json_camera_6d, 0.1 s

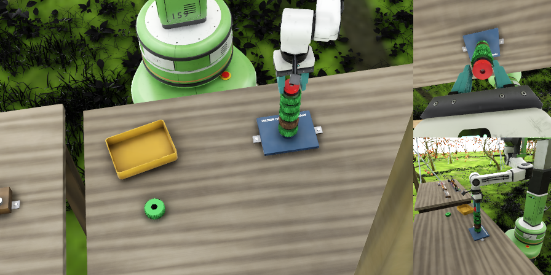R 224 -137 1633, 7 56 83, -99 14 -1, 48. Base. Camera 1522, -6 -56 -83
{"arm": {"position": [0.224, -0.137, 1.633], "rotation": [0.122, 0.819, -0.560, -0.990, 0.139, -0.014], "gripper": 0.048}, "base": [0.000, 0.000, 0.000]}

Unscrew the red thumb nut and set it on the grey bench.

{"arm": {"position": [0.224, -0.137, 1.633], "rotation": [0.122, 0.819, -0.560, -0.990, 0.139, -0.014], "gripper": 0.032}, "base": [0.000, 0.000, 0.000]}
